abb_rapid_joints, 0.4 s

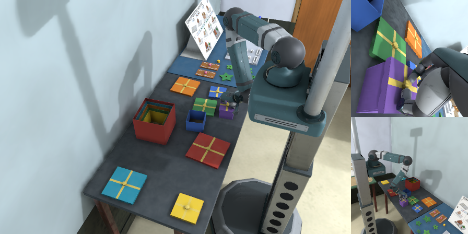R joints 42 87 126 -82 -27, 297 -218 66, -1 -36 -93, 93 -36 13, 7, tips 17 30 107, 18 60 108, 7 44 68. Torso joints 905. Base. Camera 55 996 1213, 30 -64 -71, -92 -38 -4
MoveAbsJ [42.3,87.4,126.5,-81.9,-26.8], vmax, fine, tool0;
g_MoveTo 6.8;
Set_thumb [17.3,30.3,106.6];
Set_index [18.0,60.1,108.3];
Set_middle [6.6,44.0,67.6];
Set_torso [904.6];
Set_base [0.0,0.0,0.0];

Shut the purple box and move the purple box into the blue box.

MoveAbsJ [42.4,88.1,124.5,-79.7,-26.7], vmax, fine, tool0;
g_MoveTo 4.3;
Set_thumb [16.9,31.0,106.1];
Set_index [18.3,57.1,107.1];
Set_middle [6.6,43.9,67.2];
Set_base [-0.1,0.0,0.0];
